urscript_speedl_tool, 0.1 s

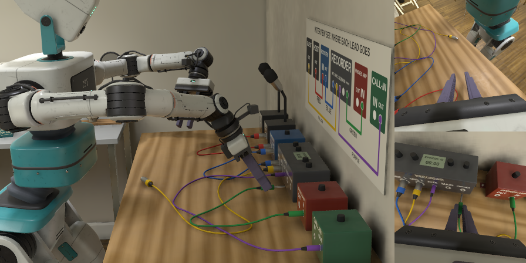R 162 554 1396, 52 86 1, 2 0 -100, 12. L -65 484 1809, -28 79 -55, -89 0 45, 29. Base. Camera 598, -1 27 96, 100 4 0

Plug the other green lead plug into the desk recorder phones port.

speedl(in_tool([0.025, 0.004, 0.014, 0.00, 0.00, 0.00]), a=5) # right
rq_move(255) # right
speedl(in_tool([0.000, 0.000, 0.000, 0.00, 0.00, 0.00]), a=5) # left
rq_move(198) # left
set_base([0.000, 0.000, 0.00])
